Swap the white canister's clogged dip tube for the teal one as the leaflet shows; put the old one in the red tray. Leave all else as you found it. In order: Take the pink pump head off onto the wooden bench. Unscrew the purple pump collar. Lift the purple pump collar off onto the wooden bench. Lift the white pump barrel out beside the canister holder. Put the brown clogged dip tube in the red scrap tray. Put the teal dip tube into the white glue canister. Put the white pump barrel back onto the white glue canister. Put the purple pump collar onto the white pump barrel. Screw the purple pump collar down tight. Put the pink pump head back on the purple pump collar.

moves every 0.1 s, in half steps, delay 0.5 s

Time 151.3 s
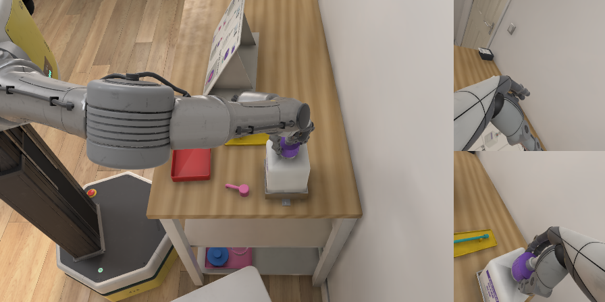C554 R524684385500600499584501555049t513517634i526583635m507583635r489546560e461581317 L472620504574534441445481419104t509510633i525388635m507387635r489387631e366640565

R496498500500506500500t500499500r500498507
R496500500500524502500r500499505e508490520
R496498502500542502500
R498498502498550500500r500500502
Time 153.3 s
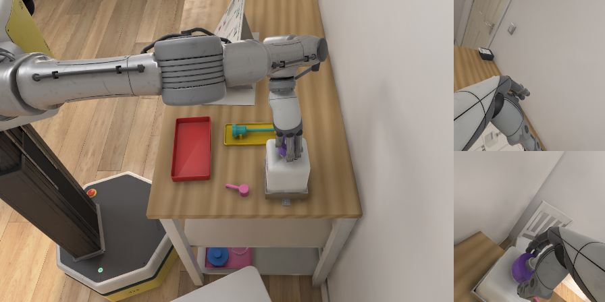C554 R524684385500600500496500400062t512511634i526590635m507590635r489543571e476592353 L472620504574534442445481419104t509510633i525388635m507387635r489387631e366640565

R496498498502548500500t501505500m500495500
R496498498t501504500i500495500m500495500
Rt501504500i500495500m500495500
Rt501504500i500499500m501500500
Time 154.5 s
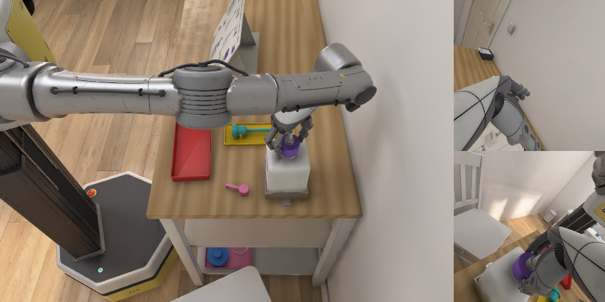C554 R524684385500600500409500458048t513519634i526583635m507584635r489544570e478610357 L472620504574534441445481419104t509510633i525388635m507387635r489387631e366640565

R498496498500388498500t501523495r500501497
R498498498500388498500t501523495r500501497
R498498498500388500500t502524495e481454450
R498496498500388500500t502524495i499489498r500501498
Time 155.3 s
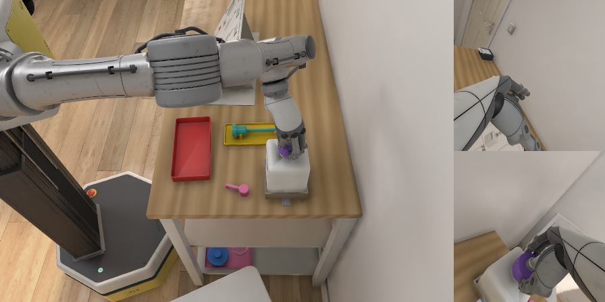C554 R524684385500600500543500410046t513519634i526581635m507582635r489545562e475588348 L472620504574534441444481419104t509510633i525388635m507387635r489387631e366640565

R498498498502394500500t502524495
R498498498502406502500t501513498i499494499m500494499
R498498498504426500500t500501500i500499500m500499500
R500498498504450500500t500499500i500499500m500499500e487534460
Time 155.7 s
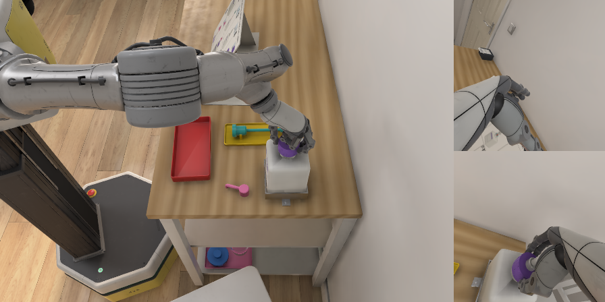C554 R524684385499600499595500470046t513519634i526581635m507582635r489546560e469580333 L472620504574534441444481419104t509510633i525388635m507387635r489387631e366640565

R502498496504476500500t500499500i500501500m500501500
hold
Rt500499500i500501500m500501500
Rt499496500i500504500m500504500
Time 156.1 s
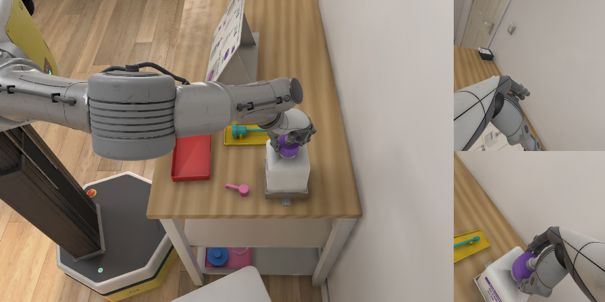C554 R524684385499600498591502541047t513519634i526582635m507583635r489547560e462579320 L472620504574534441445481419104t509510633i525388635m507387635r489387631e366640565

Rt499494500i500508500m500506500r500498505
Rt499496500i499506500r500497507
Rr500497507
R496498500500504500500r500499506
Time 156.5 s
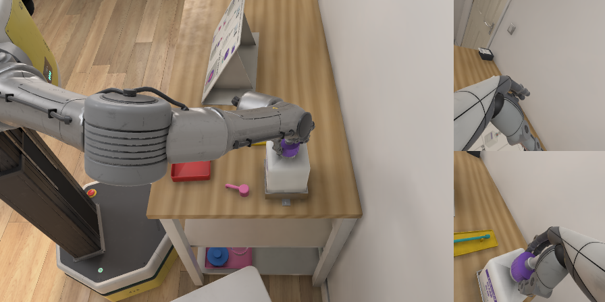C554 R524684385500600499583500556051t513517634i526583635m507584635r489547560e460583315 L472620503574534442445481419104t509510633i525388635m507387635r489387631e366640565

R494498502500520500500e508490518
R496498502500540500500
R498496502500552500500r500500501
R498496502498570500500
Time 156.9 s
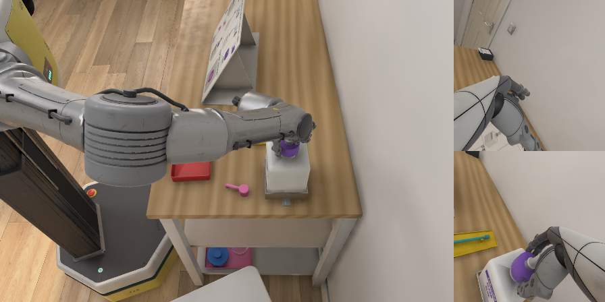C554 R524684385500600500583500556062t512512634i526590635m507589635r489544566e460583315 L472620504574534441445481419104t509510633i525388635m507387635r489387631e366640565

R500498500498594500500
R500498500498610498500
R500498502496614498500e544510591
R498498502496614500500
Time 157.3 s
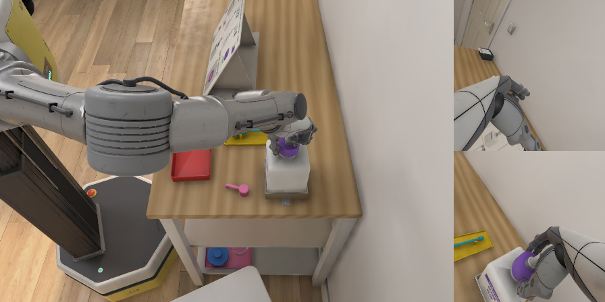C554 R524684385499600501592500539062t512511634i525590635m507590635r489544570e461581317 L472620503574534442445481419104t509510633i525388635m507387635r489387631e366640565

R498498502496614500500
R496498500496616500500
R496498500498614500500
R496500498498614502500e524548574
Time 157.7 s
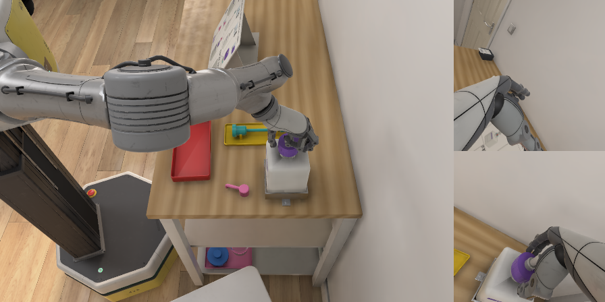C554 R524684385499600502596501473062t512511634i525590635m507590635r489544571e465581326 L472620504574534442445481419104t509510633i525388635m507387635r489387631e366640565

R498500500498614502500
R498500500500614502500
R496500500500614500500
R496500498500614500500
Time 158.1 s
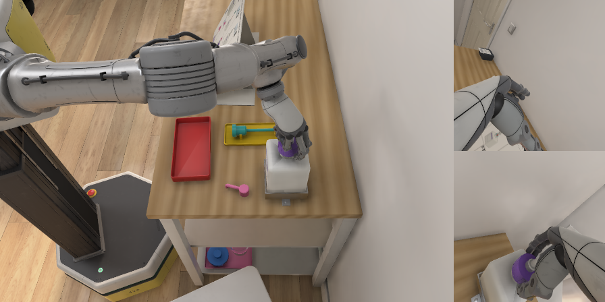C554 R524683385501600501546500411062t512511634i525590635m507590635r489544571e473586343 L472620504574534442445481419104t509510633i525388635m507387635r489387631e367640565

R496500498500614502500i500499500
R498500498502600502500t501504500i500496500m500496500
R498500498502576500500t501505500i500495500m500495500
R496498498500548500500t501505500i500495500m500495500
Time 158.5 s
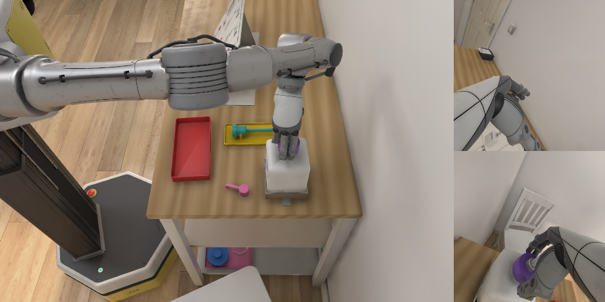C554 R524684385500600500466500406062t512511634i525590635m507590635r489544571e477596355 L472620504574534442445481419104t509510633i525388635m507387635r489387631e366640565

R496498498t501504500i500495500m500495500
Rt501504500i500495500m500495500
Rt501504500i501500500m500499500
Rt500501500i500499500m500499500
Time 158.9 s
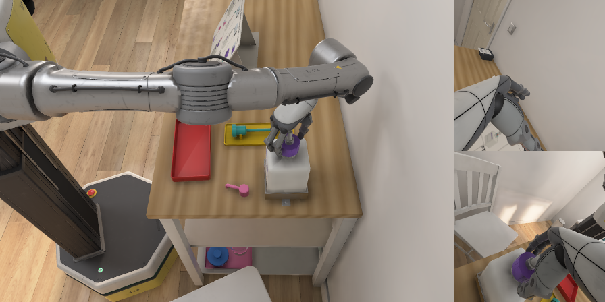C554 R524684385500600500411500455058t512513634i525588635m507588635r489544571e478608358 L472620504574534442445481419104t509510633i525388635m507387635r489387631e366640565

R498498498502478500500t501515498i499492499m500492498r500500499
R496498498502442500500t502529493i498484497m499484495r500500497
R496498500500412498500t503537489i498480496m499480494
R496496500498396498500t503536489r500500497
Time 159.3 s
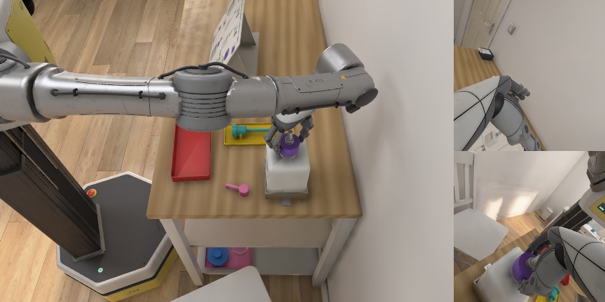C554 R524684385500600500405500468049t513518634i526583635m507583636r489544571e478611357 L472620504574534442445481419104t509510633i525388635m507387635r489387631e366640565

R496496500500388500500t503538488i498480496m500480494r500500497e496440496
R498496498500386500500t503538488r500500497
R498496498500386500500t503537488r500500497
R498496498500388500500t503538488r500501497
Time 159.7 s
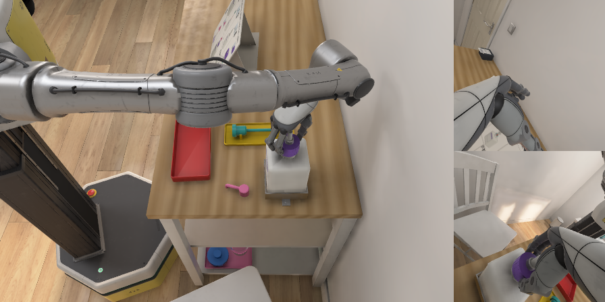C554 R524684385500600501417500444046t514520634i525582635m506582635r489544569e478609357 L472620504574534441445481419104t509510633i525388635m507387635r489387631e366640565

R498496498500388500500t503538488r500501497
R498496498500388500500t503538488r500501497
R498496498500388498500t503538488r500501498
R498496498500388498500t503538488e470468427
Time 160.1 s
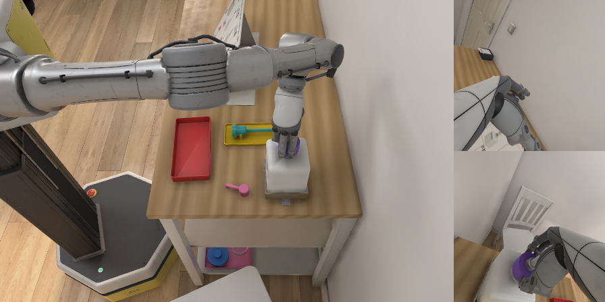C554 R524684385500600501483501401045t514520634i526582635m506582635r489544565e477596355 L472620504574534441445481419104t509510633i525388635m507387635r489387631e366640565

R498496498500388500500t503538488m500481494r500502499
R498496498502388500500t503538488
R498496496502390500500t503538488e462492421
R496498496502394502500t503538488
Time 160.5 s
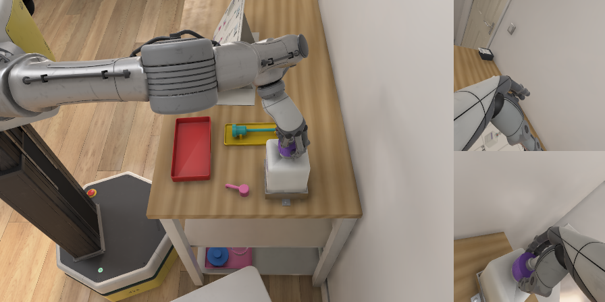C554 R524683385499600500560500420045t514520634i526581635m506581635r489545561e473586344 L472620504574534441444481419104t509510633i525388635m507387635r489387631e366640565

R496498498502406502500t503538488e477492462
R498498498504426500500t503537488
R500494498504450498500t502537488
R502490498504476500500t502537488
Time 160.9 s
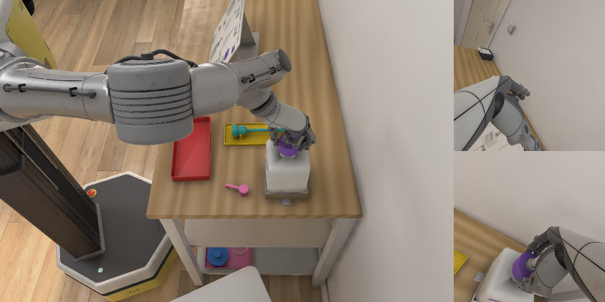C554 R524683385500600499599500490045t514520634i526581635m506581635r489547560e466581328 L472620504574534441444481419104t509510633i525388635m507387635r489387631e366640565

R502486498504494500500t502538488
R500488500t502538488
R498490500t502538488
Rt502538488
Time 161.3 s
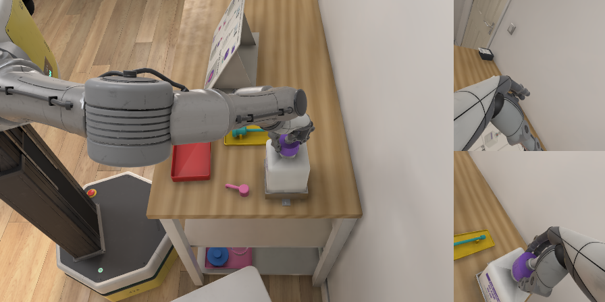C554 R523683385500600498587501550045t514520634i526582635m506582635r489547560e461579318 L472620504574534441445481419104t509510633i525388635m507387635r489387631e366640565

Rt502538488
Rt502538488
Rt502538488
R498494500t502538488
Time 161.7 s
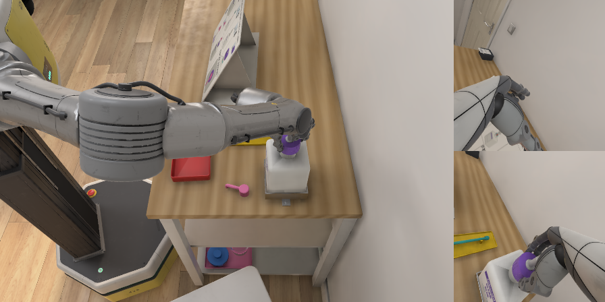C554 R524681385500600500583500556045t514520634i526582635m506582635r489547560e459581315 L472620504574534441445481419104t509510633i525388635m507387635r489387631e366640565

R498482502t502538488
R496464502t502538488
R496442500t502538488
R498426500t502538488
R504420506500502500500t502538488
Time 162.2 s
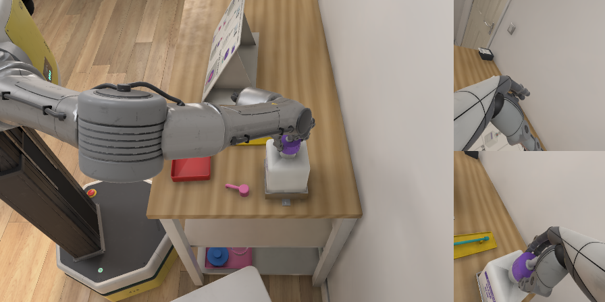C554 R524681385500600500583500555045t514520634i526582635m506582635r489547560e459581315 L472620504574534441445481419104t509510633i525388635m507387635r489387631e366640565

R514430516500506502500t502538488
R535450537500514502500t502538488
R551476553500520500500t501538488e542484573
R561500563500524498500t501538488e550488593
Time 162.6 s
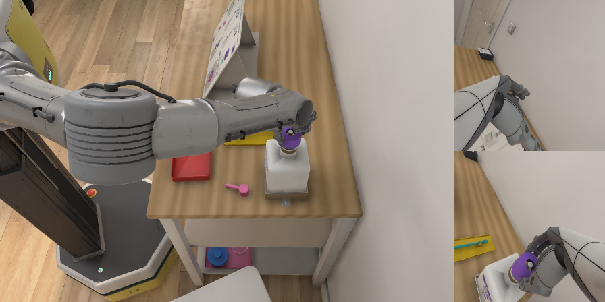C554 R524672385500600500583500555045t514520634i526582635m506582635r489547560e457579313 L472620504574534441445481419104t509510633i525388635m507387635r489387631e366640565

R559524559500528498500t501538488
R547552549500530498500t501538488
R537574537500530498500t501538488
R531590527498530498500t501538488m501481494
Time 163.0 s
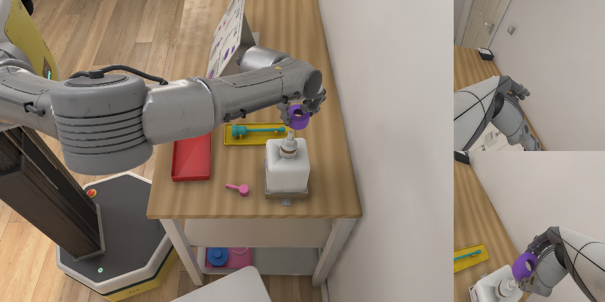C554 R529660390499600500587500549045t514520634i526582635m506582635r489547560e456575314 L472620503574534442445481419104t509510633i525388635m507387635r489387631e366640565

R527598525498528498500t501538488
R525604525500528498500t501538488
R523604524500530498500t501538488e532576579
R523604524500530496500t501538488e528590575
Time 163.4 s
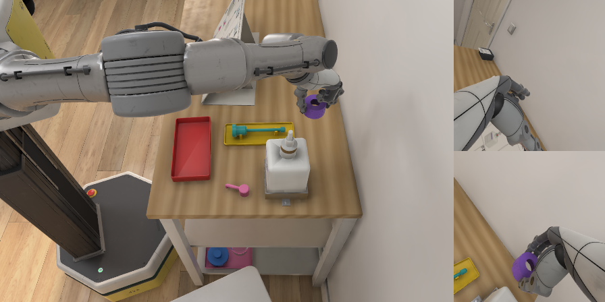C554 R541667401499600500595501531045t514520634i526582635m506582635r489547560e466574332 L472620504574534442445481419104t509510633i525388635m507387635r489387631e367640565

R523604524500530496500t501538488i497480495
R523604524500528498500t501538488
R522600522500526498500t501538487
R518594518498524498500t501538487
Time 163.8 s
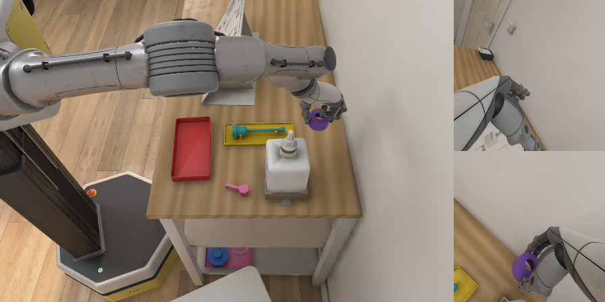C554 R547687407498600500599502511045t514520634i526582635m508582635r489547560e474583349 L472620504574534442445481419104t509510633i525388635m507387635r489387631e367640565

R512582512498518496500t500524495i498488498m500488497
R504560504500508496500t500504500i500498500m500498500
R498540500t500499500i500501500m500501500
R498522498
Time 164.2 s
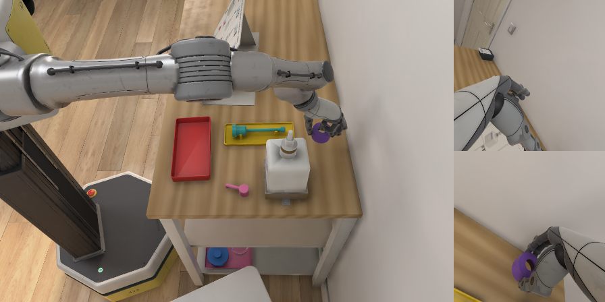C554 R552709412498600500600502490045t514520634i526581635m508582635r489547560e478602363 L472620504574534442445481419104t509510633i525388635m507387635r489387631e366640565

R496512498t500501500i500501500m500501500
Rt500500499i500501500m500501500
Rt500497500i500504500m500504500
Rt499493500i499508500m500508500r500498504
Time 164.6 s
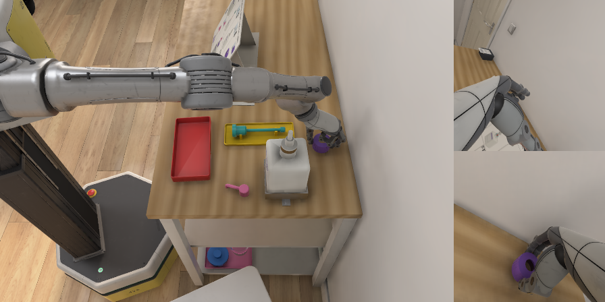C554 R555724414499600500598501480047t513518634i527582635m508582636r489547560e477619374 L472620504574534442445481419104t509510633i525388635m507387635r489387631e366640565

Rt499491500i499510500m500509500r500499505
Rt499495500i499506500m499505500r500499506
Ri500501500m499501500r500499506
R496496496t500501500r500499505
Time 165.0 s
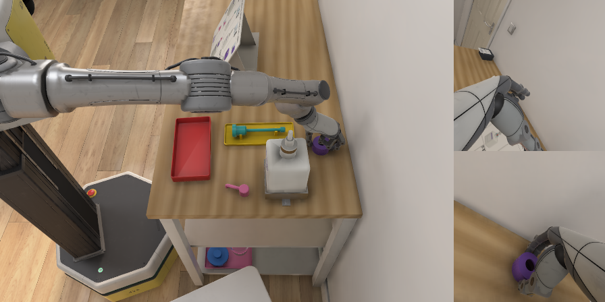C554 R555726414500600500598500480051t513517634i527584635m508584636r489547560e477622375 L472620504574534441445481419104t509510633i525388635m507387635r489387631e366640565

Rr500498504
Ri500499500
hold
hold
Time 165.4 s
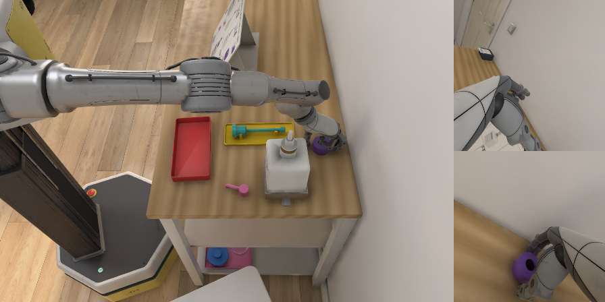C554 R555726414500600500598500480067t512509634i526593635m507593636r489545566e477622375 L472620504574534441445481419104t509510633i525388635m507387635r489387631e366640565

R496486498
R496470498
R498444498
R496432498
R498438498
R496458500
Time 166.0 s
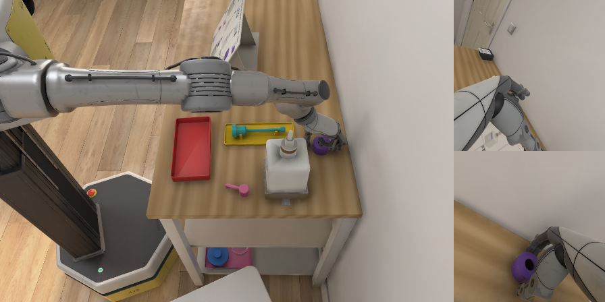C554 R555726414500600500598500480066t512510634i526592635m507592636r489543571e477621375 L472620504574534441445481419104t509510633i525388635m507387635r489387631e366640565

R498478498
hold
R498498498
hold
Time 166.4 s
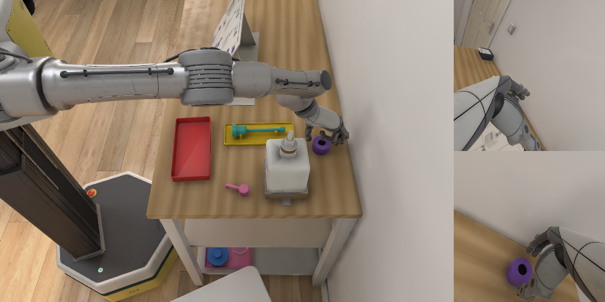C554 R555717414500600500598500480065t512510634i526592635m507592636r489543571e478613372 L472620504574534441445481419104t509510633i525388635m507387635r489387631e366640565

hold
Rt500498501i499503501m500494498
Rt499492501i496510501m499479488
Rt498485500i494516500m499460467
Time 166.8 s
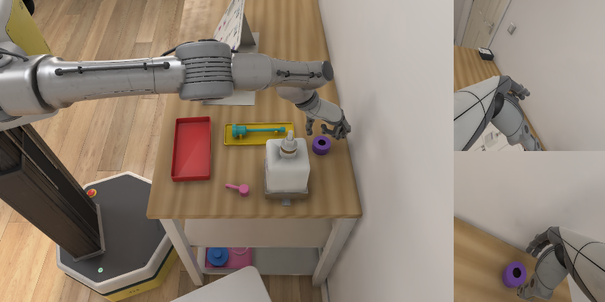C554 R555711414500600500598500480065t512510634i526592635m507592636r489543571e478609370 L472620504574534441445481419104t509510633i525388635m507387635r489387631e366640565

Rt497483499i493514499m500464453
Ri494510498m501480460
hold
Rm501499492
hold
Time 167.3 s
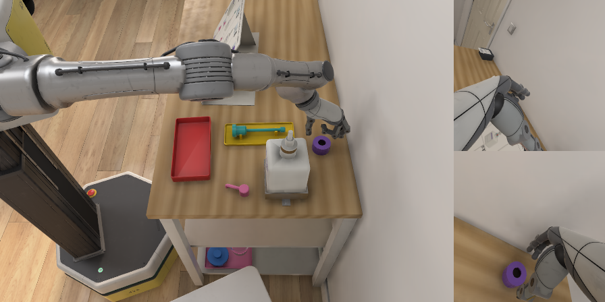C554 R555711414500600500598500480067t511505635i523599637m506576628r489543571e478609370 L472620504574534441445481419104t509510633i525388635m507387635r489387631e366640565

Rm500500499
hold
hold
R492486494502502500500t501505501i500493502
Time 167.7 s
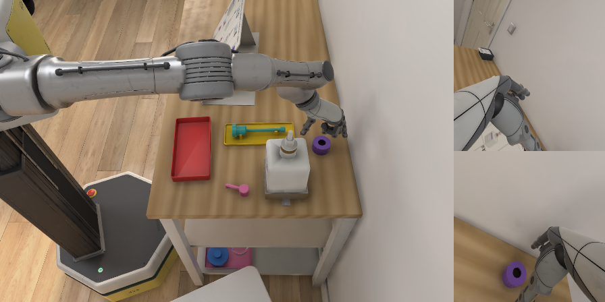C554 R555711414500600500598500480073t509491633i516612634m506547582r489543571e478609370 L472620504574534441445481419104t509510633i525388635m507387635r489387631e366640565

R486468486506506498500t501508501i500490501
R479442476510510496500t502510501i500488501
R471420469514514494500t502510500i500489500e495420460
R465406465516518494500t502510500i500490500
R461400463518520494500t502509500i500490500
R461402463518520496500t502510500i500490500
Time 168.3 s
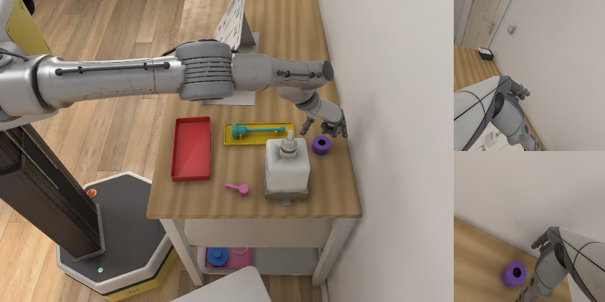C554 R554711414500600500598500480071t509491633i516611635m507547580r489543571e478608370 L472620504574534441445481419104t509510633i525388635m507387635r489387631e366640565

R463402461518520496500t502510500i500489500
R463402461518520496500t502510500i500489500
R461404461518518494500t502509500i500495500
R455418455516518494500t501507500i500495500
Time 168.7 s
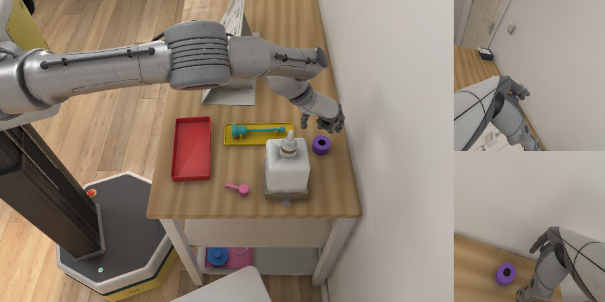C554 R550696409505599510596498471050t511505634i516595636m507547580r489543571e477591361 L472620504574534441445481419104t509510633i525388635m507387635r489387631e366639565

R449438451516520494500t500504499i501490498m500500499e461458439
R441466443516520494500t500497500i500498500m500499500e463474435
R435492435516520492500t500499500m500500501e466506417
R433510431516518492500t500503500i500499500m500500501e470526417
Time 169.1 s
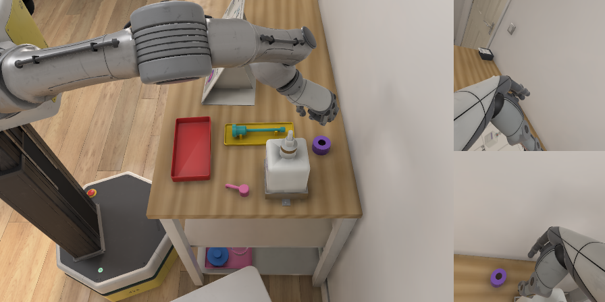C554 R542676402512597522590498457031t513517634i516582636m507547580r489543571e471574347 L472620504574534441444481419104t509510633i525388635m507387635r489387631e366640565

R433522431514518492500t501517497i501485496m500500497r500501498
R447522447510514494500t500502500i499501500m500500499r500500501
R465514469506508494500i499506501m500500501r500500501
R484506486502504498500
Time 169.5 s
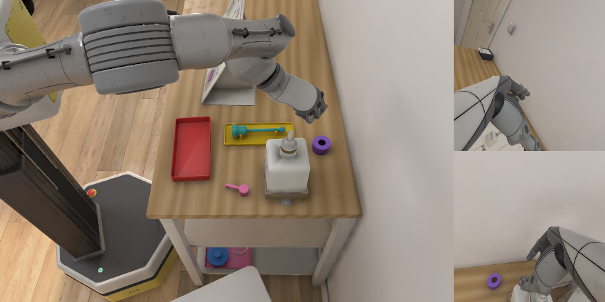C554 R532663393522592531583499445021t514523634i517574635m507547580r489543571e462565332 L472620504574534441445481419104t509510633i525388635m507387635r489387631e366640565

hold
R498498500
hold
hold
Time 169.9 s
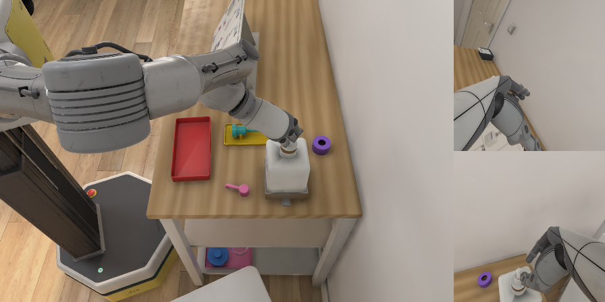C554 R520665380531587537576500435009t516531633i517568634m507547578r489544570e455569316 L472620503574534441445481419104t509510633i525388635m507387635r489387631e366640565

R500504502
R504514508
R510530514
R516542518t500502500i500498500
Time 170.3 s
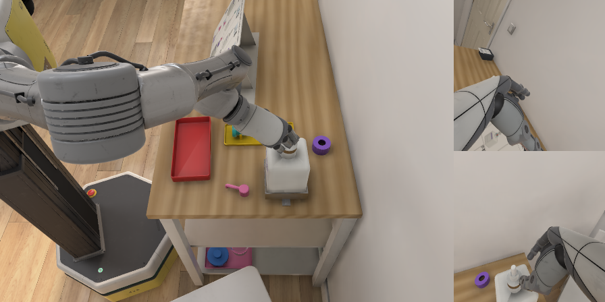C554 R518666378533587538575500434021t514524634i516577635m507547581r489543572e454570314 L472620504574534441445481419104t509510633i525388635m507387635r489387631e366640565

R518546520t501505500i500495500
R516544520
R510532514t501504500i500495500e525520533
R506518508t501503500i500495500
Rt500503500i500495500
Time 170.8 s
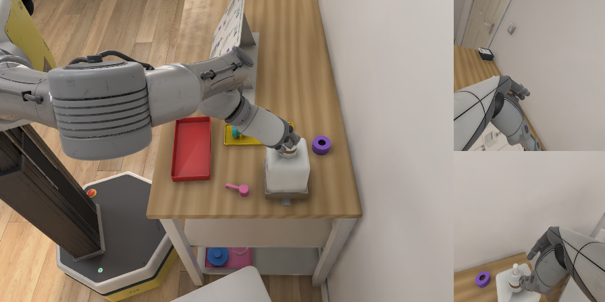C554 R520670380533587538575500434021t514524634i516577635m507547581r489543572e457572317 L472620504574534442445481419104t509510633i525388635m507387635r489387631e366640565

R498500500t500503500i500495500
Rt500503500i500494500
Rt500504500i500496500
Rt500505499i501494498m500500499r500500499
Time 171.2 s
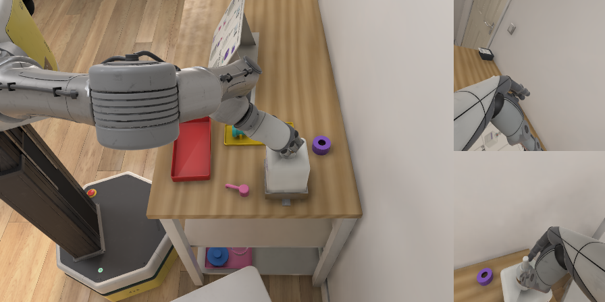C554 R524679384533587538575500434014t515529634i517572636m507547580r489543572e463577324 L472620504574534442445481419104t509510633i525388635m507387635r489387631e367640565

Rt501512497i502488496m500500497r500500497
Rt501517494i503483493m500500496
Rt501517494r500500497
Rt502518495i503483494m500500497r500500497
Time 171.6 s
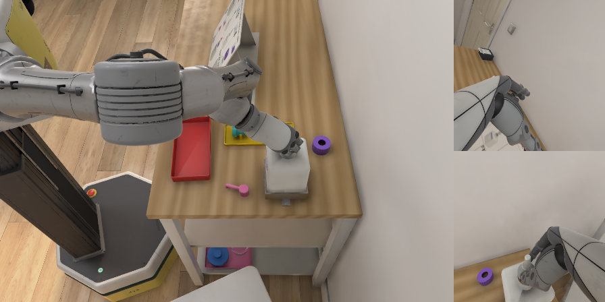C554 R524680384533587538575500434009t515532634i517567636m507547581r489543572e464578325 L472620504574534442445481419104t509510633i525388635m507387635r489387631e367640565

R498498500t502518495m500500497r500500497
Rt502518495m500500497r500500497
Rt501517495m500500497r500501497
Rt501517495m500500497r500501497
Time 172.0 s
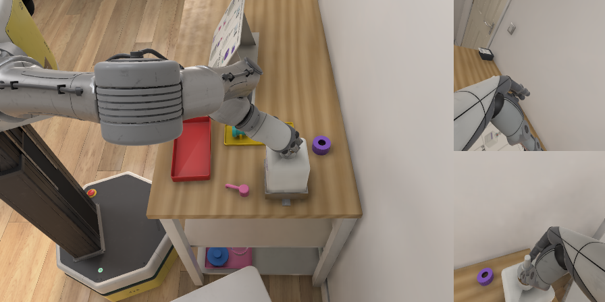C554 R524680384533587538575500434007t516533634i517565635m507547578r489543569e464578325 L472620504574534441445481419104t509510633i525388635m507387635r489387631e367640565

Rt501517495m500500497r500501497
R498494500t501517495m500500497
R498486500t501517495m500500497r500501498
R498472500t501517495m500501497
